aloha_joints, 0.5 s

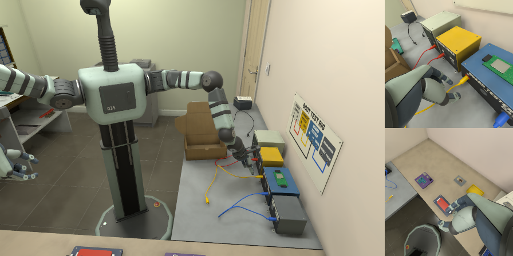R joints 150 50 30 87 54 -52 -18, 483 -299 384, -37 65 -67, 81 -14 -57, 13, tips 12 22 104, 12 59 105, 5 36 62, -8 34 56. L joints 108 28 11 80 50 -7 113, 493 495 87, 50 22 -84, 74 -61 28, 13, tips 12 -21 105, 13 -57 106, 6 -37 62, -8 -34 55. Torso joints 807. Base. Camera 1107 -145 788, -77 40 -49, 46 89 1
[1.879, 0.494, 0.189, 1.400, 0.866, -0.117, 1.968, 0.17, 0.012, -0.021, 0.105, 0.013, -0.057, 0.106, 0.006, -0.037, 0.062, -0.008, -0.034, 0.055, 2.622, 0.869, 0.529, 1.517, 0.938, -0.900, -0.314, 0.17, 0.012, 0.022, 0.104, 0.012, 0.059, 0.105, 0.005, 0.036, 0.062, -0.008, 0.034, 0.056, 0.807, 0.000, 0.000, 0.000]

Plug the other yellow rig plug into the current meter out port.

[1.933, 0.398, 0.188, 1.696, 0.844, 0.142, 1.920, 0.17, 0.012, -0.021, 0.105, 0.013, -0.057, 0.106, 0.006, -0.037, 0.062, -0.008, -0.034, 0.055, 2.622, 0.869, 0.530, 1.517, 0.938, -0.900, -0.313, 0.17, 0.012, 0.022, 0.104, 0.012, 0.059, 0.105, 0.005, 0.036, 0.062, -0.008, 0.034, 0.056, 0.807, 0.000, 0.000, 0.000]
